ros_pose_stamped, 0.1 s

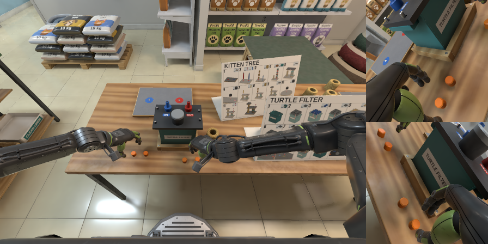R 396 -63 61, 0 0 -100, 82 57 0, 35, tips 15 22 125, 23 72 125, 6 72 125, -10 41 66, -21 39 60. L 429 230 61, -1 -1 -100, -82 58 0, 67, tips 15 -6 124, 24 -88 125, 6 -88 125, -10 -40 66, -21 -40 59. Base. Head 0 52. Camera 98 1 677, 61 0 -79, 0 -100 0
right_pose: {position: {x: 0.3962, y: -0.0629, z: 0.0607}, orientation: {x: 0.466, y: 0.885, z: -0.001, w: 0.000}}
right_gripper: {position: 0.0348}
right_thumb: {thumb_x: 0.0146, thumb_y: 0.0221, thumb_z: 0.1246}
right_index: {index_x: 0.0234, index_y: 0.0720, index_z: 0.1254}
right_middle: {middle_x: 0.0061, middle_y: 0.0718, middle_z: 0.1249}
right_ring: {ring_x: -0.0095, ring_y: 0.0405, ring_z: 0.0662}
right_little: {little_x: -0.0210, little_y: 0.0391, little_z: 0.0596}
left_pose: {position: {x: 0.4291, y: 0.2298, z: 0.0611}, orientation: {x: 0.460, y: -0.888, z: 0.001, w: 0.005}}
left_gripper: {position: 0.0669}
left_thumb: {thumb_x: 0.0152, thumb_y: -0.0057, thumb_z: 0.1242}
left_index: {index_x: 0.0237, index_y: -0.0875, index_z: 0.1253}
left_middle: {middle_x: 0.0063, middle_y: -0.0877, middle_z: 0.1249}
left_ring: {ring_x: -0.0096, ring_y: -0.0403, ring_z: 0.0658}
left_little: {little_x: -0.0210, little_y: -0.0396, little_z: 0.0592}
base: {forward: 0.0000, left: 0.0000, turn_left: 0.000}
head: {pan: 0.000, tilt: 0.909}

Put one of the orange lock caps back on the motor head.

right_pose: {position: {x: 0.3971, y: -0.0623, z: 0.0527}, orientation: {x: 0.466, y: 0.885, z: 0.000, w: 0.000}}
right_thumb: {thumb_x: 0.0147, thumb_y: 0.0221, thumb_z: 0.1245}
right_ring: {ring_x: -0.0095, ring_y: 0.0407, ring_z: 0.0658}
right_little: {little_x: -0.0213, little_y: 0.0396, little_z: 0.0591}
left_pose: {position: {x: 0.4290, y: 0.2295, z: 0.0590}, orientation: {x: 0.461, y: -0.888, z: 0.000, w: 0.004}}
left_gripper: {position: 0.0522}
left_thumb: {thumb_x: 0.0152, thumb_y: -0.0187, thumb_z: 0.1242}
left_index: {index_x: 0.0237, index_y: -0.0755, index_z: 0.1253}
left_middle: {middle_x: 0.0063, middle_y: -0.0757, middle_z: 0.1249}
left_little: {little_x: -0.0208, little_y: -0.0395, little_z: 0.0592}
base: {forward: 0.0001, left: 0.0000, turn_left: 0.000}
